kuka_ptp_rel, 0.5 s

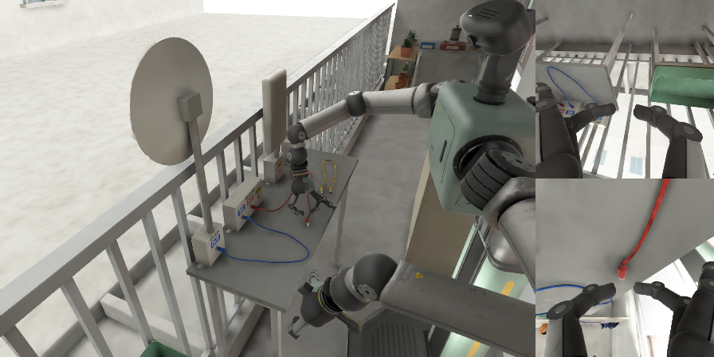R joints 70 38 -88 84 -72 14 -71, 490 -126 37, -25 42 -87, -90 -44 5, 22, tips 0 -21 129, 23 102 129, 0 19 130, -23 102 129. L joints 108 100 -114 125 -56 0 5, 444 400 168, 43 -29 -86, 34 93 -14, 22, tips 0 21 129, 23 -101 131, 0 -19 131, -23 -103 129. Torso joints 759. Base. Camera 386 882 866, 21 -81 -55, -97 -23 -3

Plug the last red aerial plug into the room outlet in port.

R: PTP_REL {A1 -1.22, A2 -1.14, A3 -0.63, A4 -1.63, A5 1.13, A6 -0.53, A7 -0.91}
R: GRIP(22.6)
L: GRIP(22.4)
